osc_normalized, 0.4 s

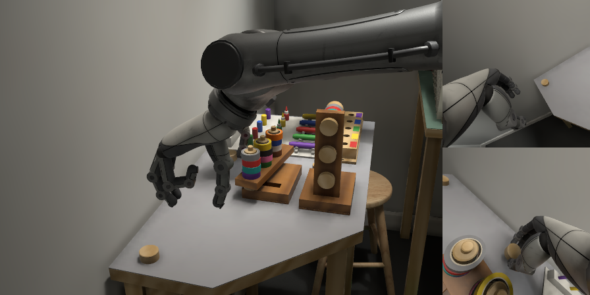R 649 75 69, 1 0 -100, 99 17 1, 30, tips 15 27 134, 26 74 136, 7 73 135, -11 45 63. L 558 501 208, 0 0 -100, -100 -8 0, 53, tips 13 -16 134, 26 -85 136, 7 -85 136, -11 -43 71. Base. Camera 317 1044 558, 31 -85 -42, -95 -32 -5

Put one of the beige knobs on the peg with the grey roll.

[-0.213, 0.220, 0.391, 0.000, 0.000, 0.000, 0.71, 0.000, 0.000, 0.000, 0.000, 0.000, 0.000, 0.000, 0.000, 0.000, 0.000, 0.007, -0.012, -0.001, 0.002, -0.001, 0.000, 0.000, 0.000, -0.01, 0.000, 0.000, 0.000, 0.000, 0.000, 0.000, 0.000, 0.000, 0.000, 0.000, 0.000, 0.000, 0.000, 0.000, 0.000]
